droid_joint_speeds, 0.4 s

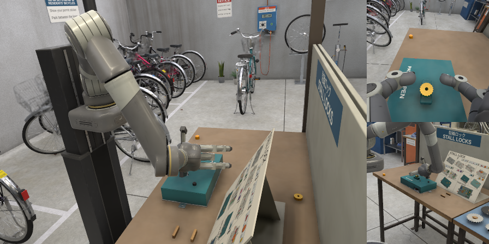R joints 45 56 20 109 14 77 -87, 459 23 99, -12 89 -43, 99 14 1, 45, tips 0 -35 158, 30 124 157, 0 33 160, -30 124 157. Torso joints 851. Base. Camera 874 -759 599, -47 80 -38, 88 47 -10

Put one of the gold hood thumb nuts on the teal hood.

[-0.10, -0.31, -0.04, 0.19, 0.10, -0.26, 0.17, 0.71, 0.000, 0.000, 0.000, 0.000, 0.000, 0.000, 0.000, 0.000, 0.000, 0.000, 0.000, 0.000, 0.000, 0.000, 0.000, 0.000]
